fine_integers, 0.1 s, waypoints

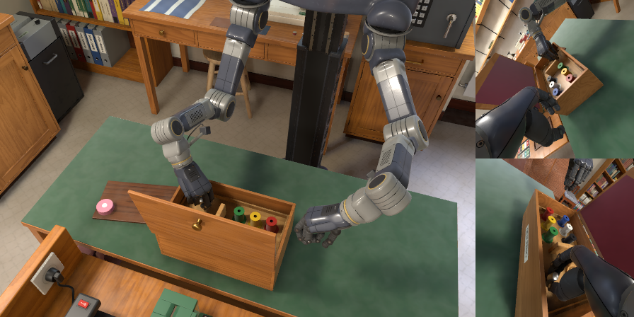R 603 -141 97, 1 0 -100, 47 88 1, 10, tips 16 33 124, 24 58 125, 7 60 125, -10 42 56, -22 42 51. L 656 205 187, 20 1 -98, -5 100 0, 30, tips 15 -24 124, 24 -70 126, 6 -69 125, -10 -40 66, -22 -39 60. Base. Camera 1179 239 1040, -61 -28 -75, -40 92 -2
60337,-14075,9672,7662,30377,58,1019,1557,3338,12387,2381,5763,12477,662,5951,12492,-992,4192,5646,-2184,4179,5128,65590,20470,18709,-703,29356,122,3019,1528,-2429,12401,2399,-6958,12575,602,-6939,12538,-973,-4013,6590,-2155,-3928,5958,0,0,0

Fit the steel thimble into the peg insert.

60329,-14062,9145,7699,30431,89,0,1577,4025,12187,2272,5578,12432,630,5599,12345,-944,4068,5744,-2150,4179,5115,65579,20506,18709,-692,29316,145,3092,1527,-2436,12402,2396,-6960,12578,576,-6880,12514,-977,-4011,6601,-2134,-3931,5963,0,14,1
